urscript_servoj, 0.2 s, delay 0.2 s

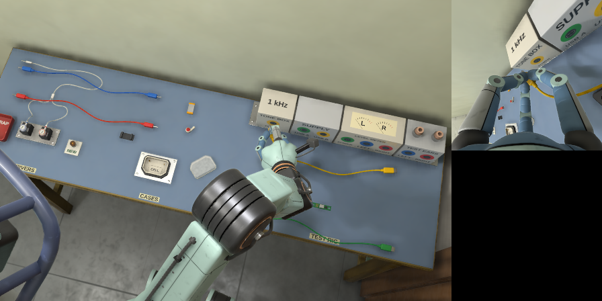R joints 27 28 122 -68 -49 -153, 524 -97 110, 75 36 -55, -50 -23 -83, 2, tips 0 -5 144, 10 4 145, -12 3 145. Torso joints 234. Base. Camera 35 -135 1323, 31 11 -94, 34 -94 1
servoj([0.4713, 0.4857, 2.1313, -1.1802, -0.8621, -2.6781])
rq_move(251)
set_thumb([0.000, -0.005, 0.144])
set_index([0.010, 0.004, 0.145])
set_middle([-0.012, 0.003, 0.145])
set_torso([0.234])
set_base([0.000, 0.000, 0.0000])

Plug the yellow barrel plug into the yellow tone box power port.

servoj([0.3837, 0.4655, 2.2540, -0.7953, -0.7670, -2.7529])
rq_move(218)
set_thumb([-0.001, 0.012, 0.133])
set_index([-0.018, -0.009, 0.123])
set_middle([0.022, -0.008, 0.119])
